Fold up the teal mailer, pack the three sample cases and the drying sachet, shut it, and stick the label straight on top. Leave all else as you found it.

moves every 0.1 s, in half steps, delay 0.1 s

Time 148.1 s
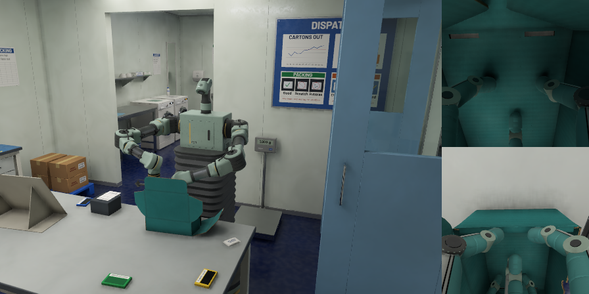C515 R421680625500600499569501572035t500475646i522513646m478513647e373605674 L454699615499600500527500404056t500537647i530482646m469482647e519616622

hold
Rt500505499i493495498m506497498 Li505498502
hold
Rt500501500i499499500m500500501
R502498501500500500500t500499501i502501501m498501501
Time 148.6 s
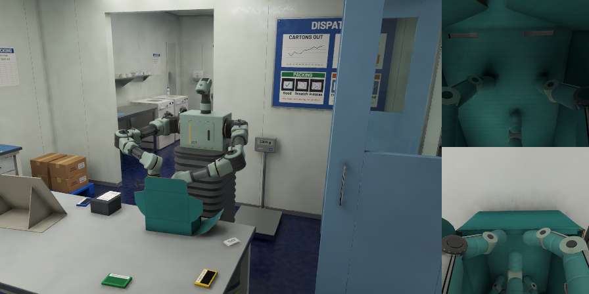C515 R420681624499600498570502572022t500479644i516509643m485509644e373605674 L453699615499600500527500404056t500536647i531482646m470482647e519616622

hold
Lm495496501
Ri501501501
hold
R502498501500500500500
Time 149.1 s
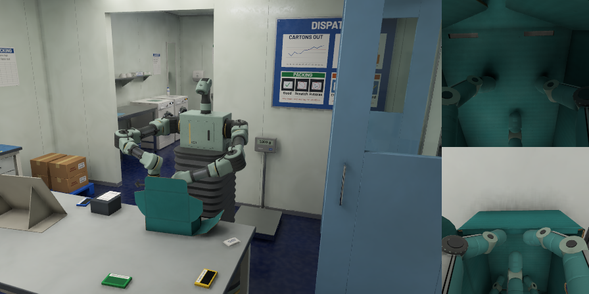C515 R420681624499600498570502572025t500479645i517510644m483510645e373605674 L453699615499600500527500404056t500536647i531482646m469482647e519616622

hold
hold
hold
Li505499503
Rt500499500i501501500m499501500 L505502504
Rt500494501i505504501m494503501 L507474505
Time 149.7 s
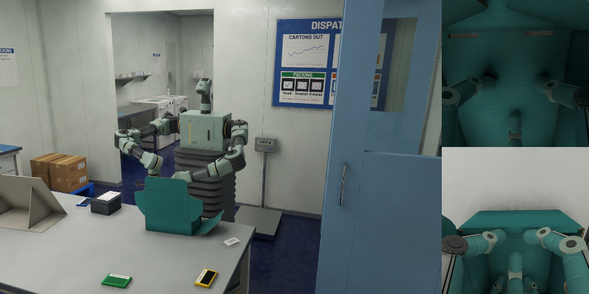C515 R420681624499600498570502572025t500478645i518510644m483510645e373605674 L453699615500600500527500404057t500536647i531482647m468481647e519616622

Rt500488502i511507502m488506502 L510438506498498499500i505499502m496498501
Rt500487502i513508503m487507502 L514396508m500501500
R502492505503498499500t500488501i513507502 L516362509i498500498m503503499
R505480509503498497500t500491501i512507502m495503500 L520348510500498500500i496501498m504503499
R523472503t500497500i511506502 L528346505
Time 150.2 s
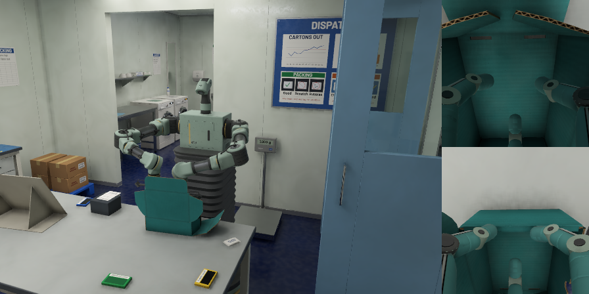C515 R420680624499600499569501572055t500463647i530517646m470517647e373604674 L456682616500600500528500404059t500536647i533482648m467481647e524604620

R557472487t500501500i504502501 L541352500501498503500
R584492474i499499500 L567372495503500508500
R593522469i496498500 L600406487505500515500
R577556476502500501500 L629440480506500522500
R549582486 L647468474507500525500
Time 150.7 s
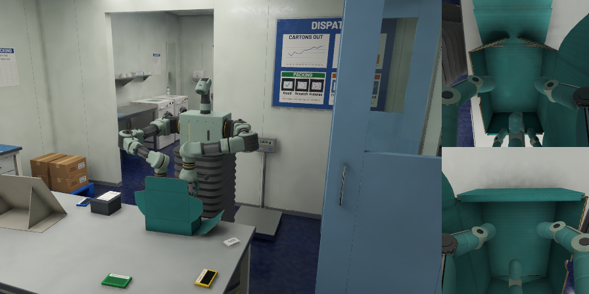C515 R434682620500600500569500572056t500464647i532518647m469518647e383605667 L471659614492600501528504404057t500536647i532482647m469482647e542591621

R524594495 L652482472508500527500
R507588499 L654490473508500527500
R501574503 L654492473507500529500
R498556504 L654498473506500528500
R498542504 L649516470505500530500
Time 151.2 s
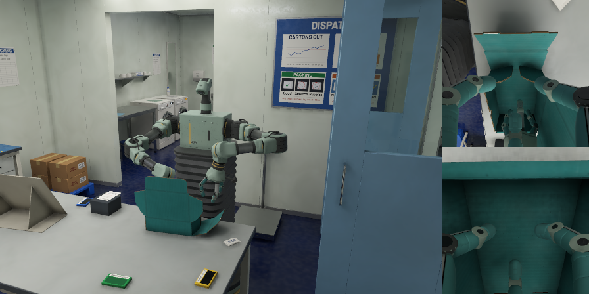C515 R436696619500600501569500573056t500464647i531518647m469518647e388616666 L497658609475597506527513405057t500536647i532482647m469482647e576596632

R498534504 L636546469502500531500
R498526504 L616578470500498532500
R497518501 L597604471496498531500
L577612471493498527500
L560604475493498523500
